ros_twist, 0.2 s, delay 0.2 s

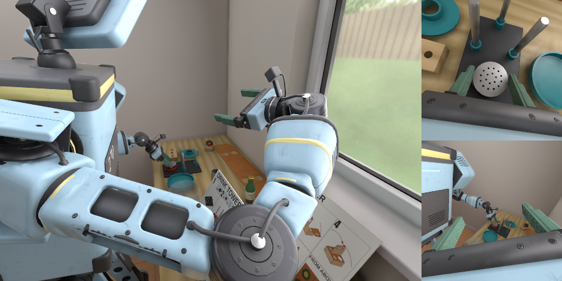R 416 -45 495, -44 89 -7, 81 43 40, 110. L 273 493 54, 64 -1 -77, -1 -100 0, 63. Base. Camera 192 -586 641, 26 88 -40, 96 -29 -1

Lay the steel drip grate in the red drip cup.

right_twist: {linear: {x: 0.000, y: 0.000, z: 0.000}, angular: {x: 0.00, y: 0.00, z: 0.00}}
right_gripper: {position: 0.110}
left_twist: {linear: {x: -0.002, y: 0.005, z: -0.026}, angular: {x: 0.03, y: -0.03, z: 0.00}}
left_gripper: {position: 0.054}
cmd_vel: {linear: {x: 0.000, y: 0.000}, angular: {z: 0.00}}
